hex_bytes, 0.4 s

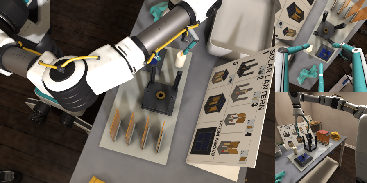R 113 786 498, -1 100 0, -96 -1 27, 91, tips 0 -52 200, 45 26 200, -45 26 200. Camera 1027, 1 92 39, 100 -1 0

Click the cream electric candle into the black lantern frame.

53A62FA5F8008008007C6800800800800800800800800800
